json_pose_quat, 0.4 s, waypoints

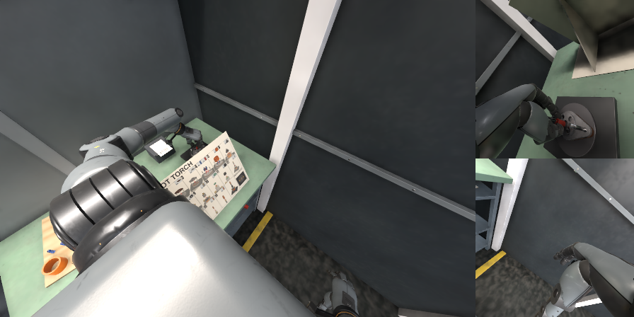R 293 -197 834, 1 1 -100, 100 0 1, 96, tips 17 -13 122, 29 106 123, 6 107 125, -18 107 121. L 435 628 881, 11 13 -98, -74 67 1, 0, tips 17 -33 124, 24 -57 125, 6 -44 69, -13 -41 61. Base. Head 40 52. Camera 107 49 1547, 48 40 -78, 64 -77 0
{"right": {"position": [0.293, -0.197, 0.834], "rotation": [0.000, 0.707, 0.707, 0.006], "gripper": 0.096, "thumb": [0.017, -0.013, 0.122], "index": [0.029, 0.106, 0.123], "middle": [0.006, 0.107, 0.125], "ring": [-0.018, 0.107, 0.121]}, "left": {"position": [0.435, 0.628, 0.881], "rotation": [0.079, -0.406, 0.910, 0.038], "gripper": 0.000, "thumb": [0.017, -0.033, 0.124], "index": [0.024, -0.057, 0.125], "middle": [0.006, -0.044, 0.069], "ring": [-0.013, -0.041, 0.061]}, "base": [0.000, 0.000, 0.000], "head": [0.698, 0.900]}

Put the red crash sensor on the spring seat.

{"right": {"index": [0.029, 0.106, 0.124]}, "left": {"position": [0.434, 0.627, 0.877], "rotation": [0.049, -0.404, 0.912, 0.049], "thumb": [0.018, -0.038, 0.122], "index": [0.024, -0.052, 0.124], "middle": [0.006, -0.044, 0.070]}}
